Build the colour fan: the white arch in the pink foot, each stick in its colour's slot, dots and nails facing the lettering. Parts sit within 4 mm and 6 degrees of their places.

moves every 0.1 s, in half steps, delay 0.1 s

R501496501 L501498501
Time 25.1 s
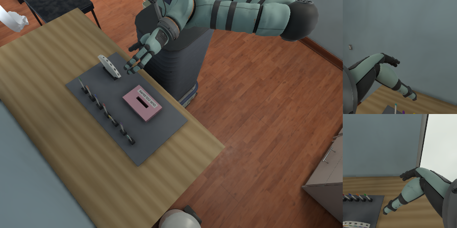C567 R396627427536568436411504455081t513490603i518589604m503590605e406628534 L482610337419554477497535594081t513510603i518411604m503411605e588585352

B500503501
B499510503
B498520505
L511498494 B498531508
B497540510
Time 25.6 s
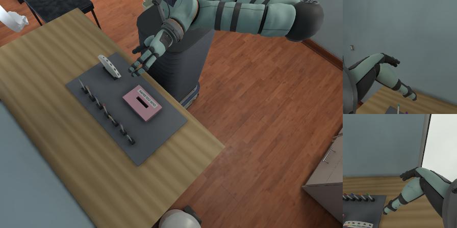C567 R400628423537567436411504454081t513490603i518589604m503590605e409628530 L487610333420555476496535593081t513510603i518411604m503411605e593585349

B496548512
B495555514
B495560516
B495564517
B494567517
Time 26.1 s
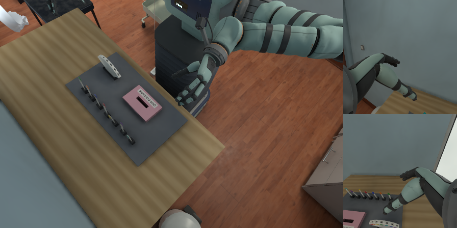C567 R426627398540568438414504449081t513490603i518589604m503590605e427628508 L518610313421554472491535593081t513510603i518411604m503411605e620585336

B494567517
B494566517
R503498503 B495563516
B495559515
B496553514
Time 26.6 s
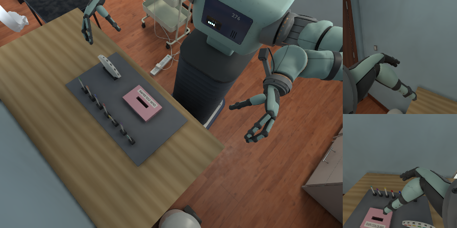C567 R460627370543568441417504444081t513490603i518589604m503590605e453628480 L557611291423554467485535593081t513510603i518411604m503411605e656585321

B496546512
B497538510
B498529508
B499518505
B499508502
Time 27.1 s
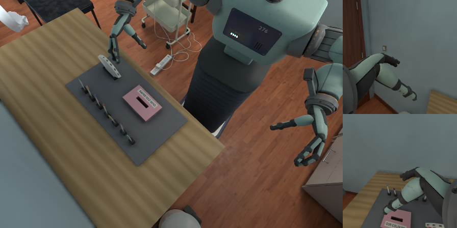C567 R481627354546568443420504441081t513490603i518589604m503590605e471628462 L581611279424554464481535592081t513510603i518411604m503411605e680585312

hold
hold
hold
hold
hold
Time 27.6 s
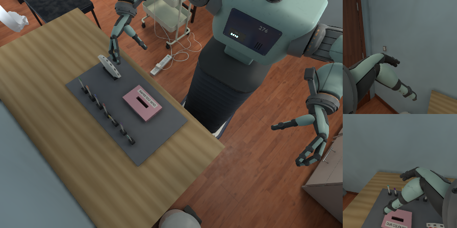C567 R480627354546568443420504440081t513490603i518589604m503590605e473628461 L580610279424554464481535592081t513510603i518411604m503411605e682585311

hold
R506496500499500496500
R513492498496500487500e499502499
R523486497493498479500e500496500
R532480493490496468500e500498500
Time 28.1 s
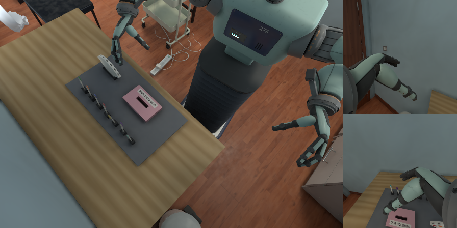C567 R483626353550564442420508440081t513490603i518589604m503590605e473628460 L581611279424554464481535592081t513510603i518411604m503411605e682585311

R541474490488496455500e499504496
R548466488487498445500e497506494
R552454490487498434500e497504494
R552444492487496422500e499504496
R547434495486496411500e499508496
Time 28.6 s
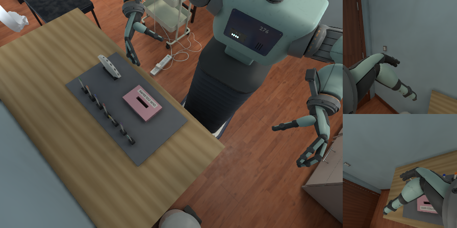C567 R496616350575524438434540436081t513490603i518589604m503590605e472628459 L581610279424554464481535592081t513510603i518411604m503411605e682585311

R540424497491496401500e497506492
R530416498496496390500e496506490
R514410500497494380500e497508492
R494412500502494373500e497512492
R475416500507492364500e497508492
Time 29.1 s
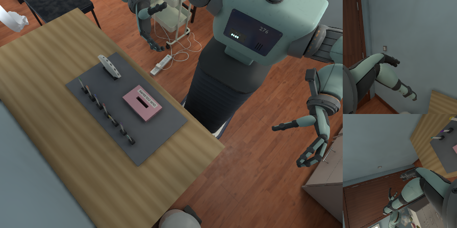C567 R502592349560446441501574433081t513490603i518589604m503590605e472629458 L581610279424554464481535592081t513510603i518411604m503411605e682585311

R456426499510488358500e497506492
R439442496514486354500
R428462491518486350500
R424486487520484348500
R425510482521482347500
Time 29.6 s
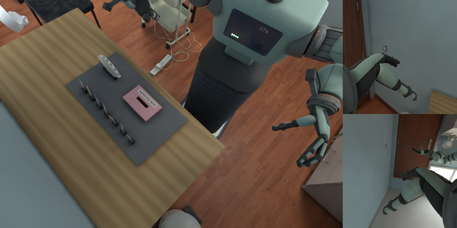C567 R484576346470435430583518448081t513490603i518589604m503590605e471630456 L581610279424554464481535592081t513510603i518411604m503411605e682585311

R435534481524484350500
R449554481525484351500e497502492
R467566485526486357500e497508489
R486574489528490363500e497504489
R503578491530492370500e497500489
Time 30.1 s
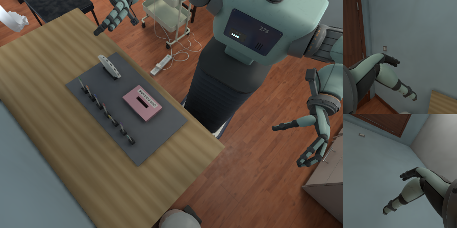C567 R468593340450525417544426450081t513490603i518589604m503590605e470630453 L581610279424554464481535592081t513510603i518411604m503411605e682585311

R520576497531496379500e496500493
R533572504533498389500e497496492
R540564511534498399500e497498494
R544554515535500411500e497496494
R547544518535502422500e497494492
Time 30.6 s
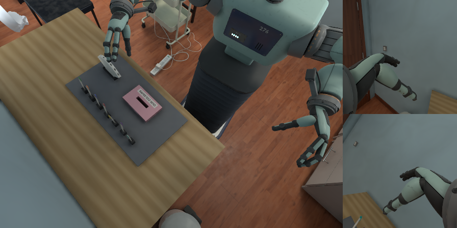C567 R477615341511575435466441427081t513490603i518589604m503590605e469631451 L581611279424554464481535592081t513510603i518411604m503411605e682585311

R545534519532502433500e497494494
R541528521529500445500e499498493
R534520519525500455500e499500493
R528512517521500464500e499498496
R523508514515500476500e499498496
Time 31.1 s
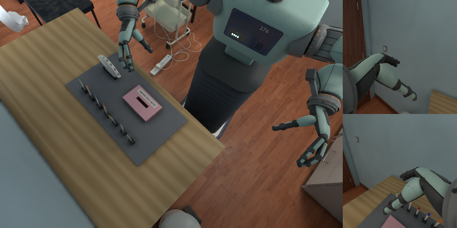C567 R489624347552573456445489417081t513490603i518589604m503590605e469630450 L581610279424554464481535592081t513510603i518411604m503411605e682585311

R516502510511500486500e497498497
R509500506
hold
hold
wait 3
R503494503
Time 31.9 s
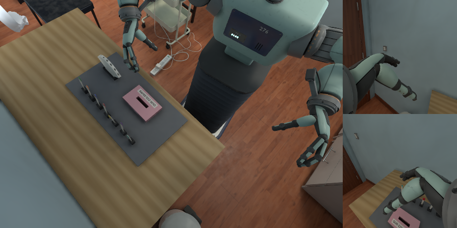C567 R492625349558571461444500417081t513490603i518589604m503590605e469630450 L581610279424554464481535592081t513510603i518411604m503411605e682585311

hold
hold
hold
R486510517t500505501i500495501m500494500
R468524533499502499500t500511501i500489501m500489500
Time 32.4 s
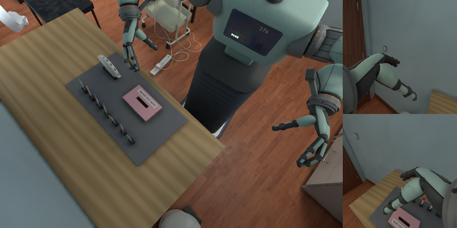C567 R491625349558571461444500417081t513490603i518589604m503590605e469630450 L581610279424554464481535592081t513510603i518411604m503411605e682585311

R452536549i500488501m500488500
R441542560499502499500t500512500i500488500m500488500e534558542
R434546564500504500500t500512500i500490500m500488500e539562541
R431550567500504500500t500508500i500496500m500497500e541556538
R430550569501504499500t500502500m500499500e538548532
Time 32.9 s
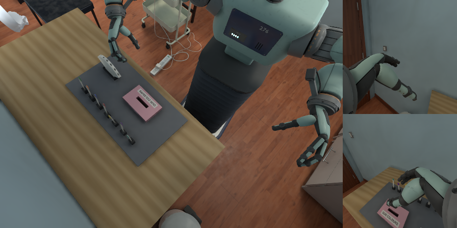C567 R476636363558570458442499418053t513506605i518571606m503572605e477643461 L581610279424554464481535592081t513510603i518411604m503411605e683585311

R430548569501504499500t500502500i500499500m500499500
R429548567500504500500t500513499i500492499m500494499
R427548569500506500500t500502500i500499500m500498500
R429548570500506500500t500506500i500496500m500497500
R430546569499506499500t500495500i500502500m500500501e516522504
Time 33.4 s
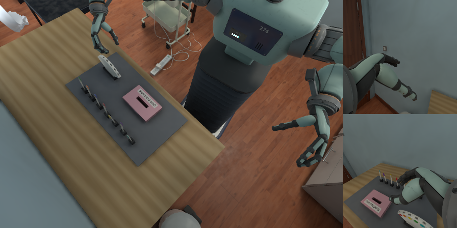C567 R455650381557568455438500421042t513514604i518568605m503569605e486654469 L581610279424554464481535592081t513510603i518411604m503411605e682585311

R430548569499506499500e510520496
R430550566499506499500e504512493
R434550561500508497500e500508492
R443550556500510497500
R457548544499510499500
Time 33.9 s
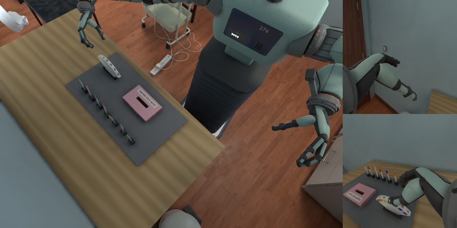C567 R436664399556566450433500425046t513510604i518569605m503569606e489658469 L581611279424554464481535592081t513510603i518411604m503411605e682585311

R472544529499510499500
R489536511499508499500
R501526499500506500500
R504512496
R504500499
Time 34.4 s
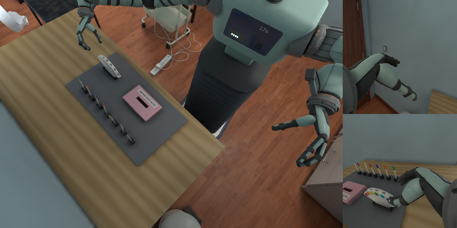C567 R430675403553564445428500430046t513510604i518569605m503569606e490662467 L581610279424554464481535592081t513510603i518411604m503411605e682585311

R503496500
hold
hold
R514512489t500506500i500495500m500494499
R527526476
R534536466i500495500
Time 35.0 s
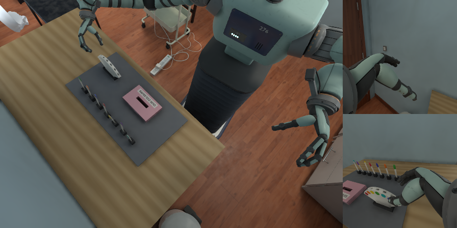C567 R432677401553564445428500431042t513512604i518567605m504566605e492664467 L581610279424554464481535592081t513510603i518411604m503411605e682585311

R538540461t500504500i500495500m500495500
R534534466t500504500i500495500
R528528474e521528484
R524524479m500499500
R520520480t500507499i500496499m500498499
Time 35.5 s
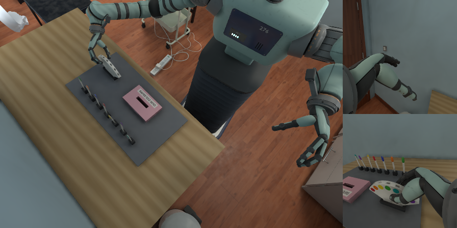C567 R441687393553564445428500431029t513518604i518560605m504560605e498672464 L581610279424554464481535592081t513510603i518411604m503411605e682585311

R517516483t500501500i500499500m500499500
R515512487t500505499i500496499m500498499
R508506494t500498501i500502501m500500501
hold
hold
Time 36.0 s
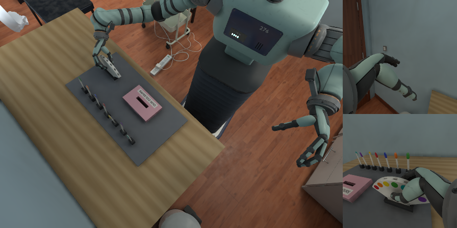C567 R444691389553564445428500431024t513521604i518558605m504559605e501675462 L581610279424554464481535592081t513510603i518411604m503411605e682585311

Rt500499500
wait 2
Rt500506500i500494500m500494500
hold
Ri500493500m500494500
Rt500505500i500493500m500494500
Rt500505500i500493500m500494500
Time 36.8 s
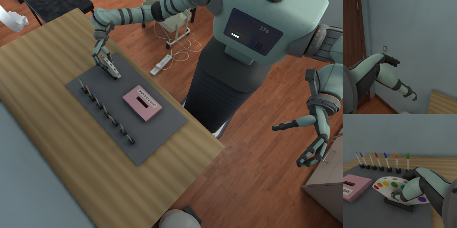C567 R444691389553564445428500431016t513525605i518554606m504554606e501675462 L581610279424554464481535592081t513510603i518411604m503411605e682585311

Rt500505500i500493500m500494500
Rt500503499i500497499m500499499
Rt501509497i500495497m500498498
Rt501514495i499492496m500497497
Rt501515495m500496498
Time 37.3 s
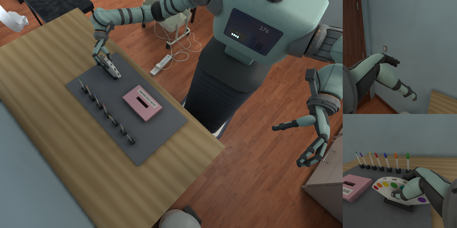C567 R444691389553564445428500431011t513526605i518549606m504550606e501675462 L581610279424554464481535592081t513510603i518411604m503411605e682585311

Ri499490497m500495498
hold
hold
Rt502514495i500492497
hold
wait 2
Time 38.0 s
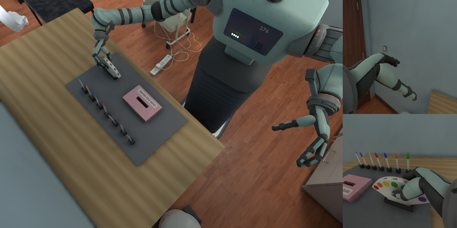C567 R444691389553564445428500431009t513528604i518549606m503550605e501675462 L581610279424554464481535592081t513510603i518411604m503411605e682585311

hold
Ri499493498
hold
hold
hold
R503484500
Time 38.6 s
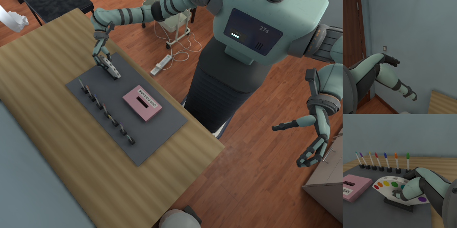C567 R444691389553564445428500431009t513528604i517550606m503550605e501675462 L581610279424554464481535592081t513510603i518411604m503411605e682585311

R504470499
R514462489
R528460474
R548466454e508508497
R563472439e513516490
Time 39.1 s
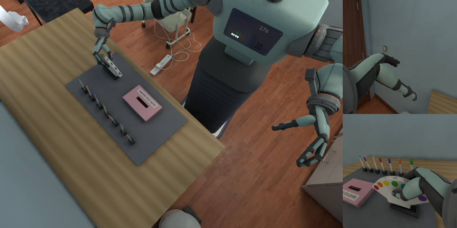C567 R448684385553565445428500431009t513528604i517550606m503550605e500674464 L581610279424554464481535592081t513510603i518411604m503411605e682585311

R571478427e513520484
R574484424e511522477
R574490424e512524470
R574494424e512524465
R570500429e514524460
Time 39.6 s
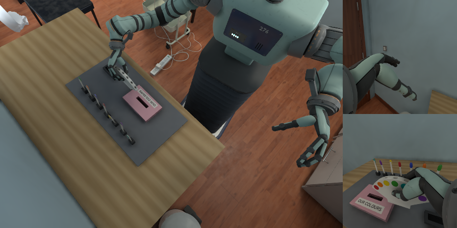C567 R468680365553565445428500431009t513528604i517550606m503550605e504679459 L581610279424554464481535592081t513510603i518411604m503411605e682585311

R564504434e515524459
R553506446e515522462
R543508459e515520467
R529512473
R518512484
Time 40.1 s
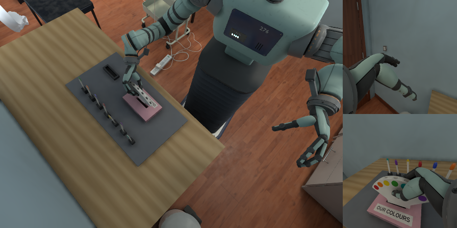C567 R483683350553565445428500431009t513529604i517550606m503550605e509686449 L581611279424554464481535592081t513510603i518411604m503411605e682585311

R510506493
hold
hold
hold
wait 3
R500494503497500506500
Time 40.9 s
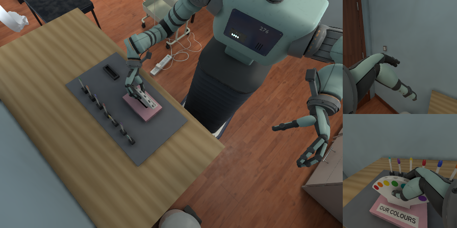C567 R484685348553564445428500431009t513529604i517550606m503550605e511687448 L581610279424554464481535592081t513510603i518411604m503411605e682585311

R500494503496500513500
R501494504494500514500
R504494504494500514500
R507494504493500516500
R509498506493500516500
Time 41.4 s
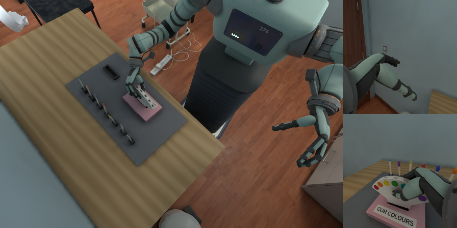C567 R484684348546568442429489431009t513529604i517550606m503550605e513688448 L581610279424554464481535592081t513510603i518411604m503411605e682585311

R507500504496500513500
R506502503496500510500
R503502503
R503502503
R501502501
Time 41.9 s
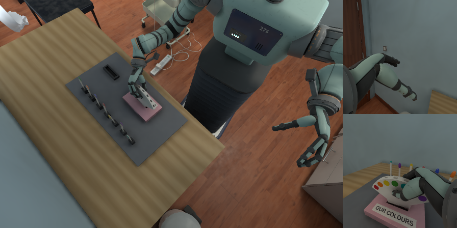C567 R485685349539569439430480432009t513529604i517550606m503550605e519690449 L581610279424554464481535592081t513510603i518411604m503411605e682585311

R501502501
R503500503
R506498503
R504498501501500499500
R503498500503500497500e500502492
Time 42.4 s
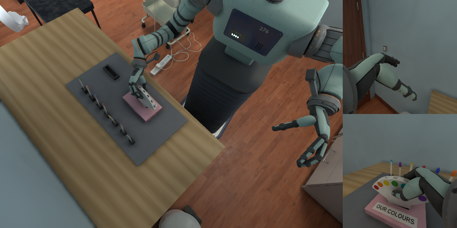C567 R486686349540569439430480431009t513528604i517550606m503550605e520690450 L581610279424554464481535592081t513510603i518411604m503411605e682585311

R501498499504500496500
R499500496506500494500
R497500497504500493500
R496500499501502490500
R494502500500502489500
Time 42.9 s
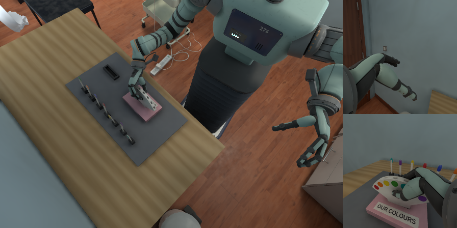C567 R486687348543569442429486431009t513529604i517550606m503550605e518690448 L581611278424554464481535592081t513510603i518411604m503411605e682585311

R493504501500500489500
R493504504497500492500
R494506506496500493500
R497508506497500494500
R499506504497500497500
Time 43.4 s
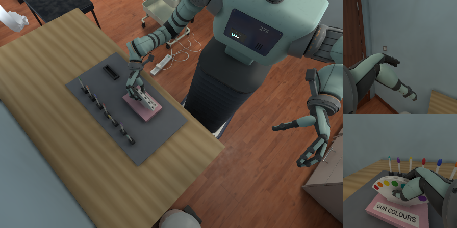C567 R484689348549564441428492431009t513529604i517550606m503550605e517690448 L581610279424554464481535592081t513510603i518411604m503411605e682585311

R500504503
R500502503
hold
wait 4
Rt500493500i500503500m500504499
Rt501493500i499503500
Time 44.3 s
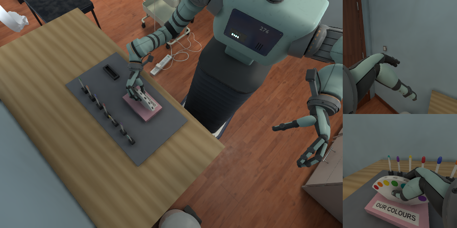C567 R484690348550563440428492431009t514529604i517550606m503550605e518690449 L581611279424554464481535592081t513510603i518411604m503411605e682585311

Rt501492500i499503500
Rt500491500i499503500m500504500
R501498501t499494500i500503500m500505501
Rt498497500i501503500m500505501
Ri501503500m500505501
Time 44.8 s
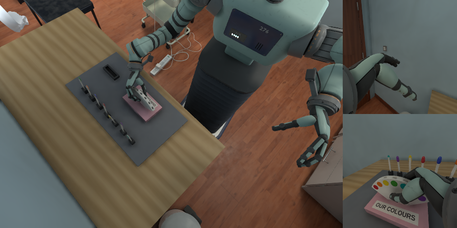C567 R484690349550563440428492431024t514518604i516555606m503556605e518690449 L581610279424554464481535592081t513510603i518411604m503411605e682585311

Ri501503500
Ri500503500
Ri500503500
Ri500503500
hold
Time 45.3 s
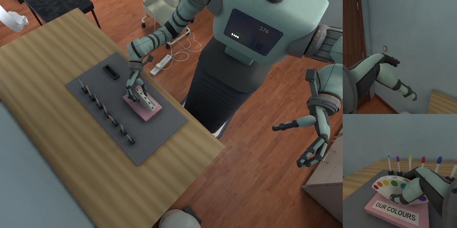C567 R484690349550563440428492431030t513517604i517560606m503560606e518690449 L581610279424554464481535592081t513510603i518411604m503411605e682585311

R500494503i500502499
R494482509
R489466514i500500499
R482450513
R477438509501500501500e455480498
R477442500
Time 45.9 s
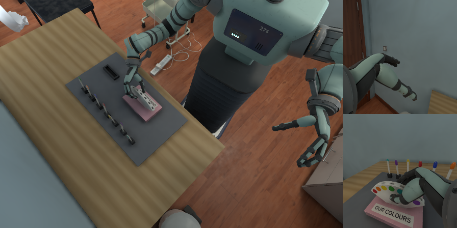C567 R481684350549563440428492432031t513517604i517561605m503560606e513687450 L581610279424554464481535592081t513510603i518411604m503411605e682585311

R482456496501500501500
R491474494
R499490499
hold
hold
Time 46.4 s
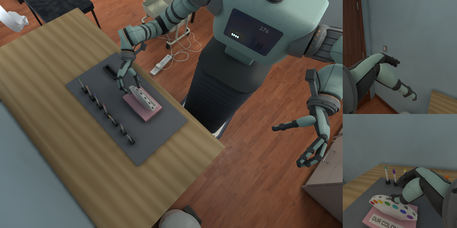C567 R477675350549564441428492431031t513517604i517561605m503560606e505684449 L581611279424554464481535592081t513510603i518411604m503411605e682585311

Rt500499501i500502501m500500499
Rt500494502i499508502m500493496
Rt500485501i498516501m501481482
Rt500477499i496523498m502477466
Ri496518498m502483465
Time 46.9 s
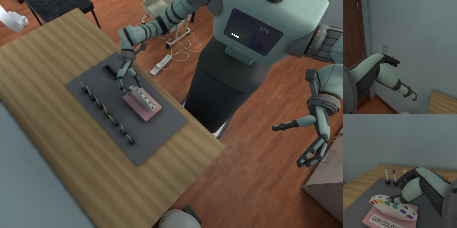C567 R477675350549564441428492431038t512509606i516572607m504547595e505684449 L581610279424554464481535592081t513510603i518411604m503411605e682585311

Rt500487498
Rt500492498i499505498m500500489
Rm500501495
Ri500502499
R497490497t501508501i500496500
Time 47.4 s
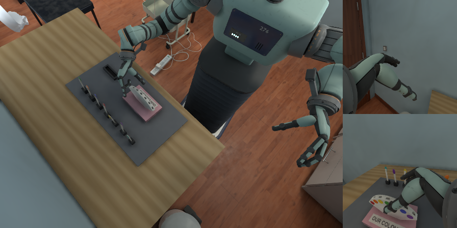C567 R477675350549564441428492431058t512490603i513586605m505537564e505684449 L581610279424554464481535592081t513510603i518411604m503411605e682585311

R487472487503500500500t500515501i500491500
R476456473506500503500t500516501i500489500
R466444455504500504500t500513500e437468447
R460444438504500504500t500513500i500492499e436464428
R457456424507500504500t500514500i500489500e441462417
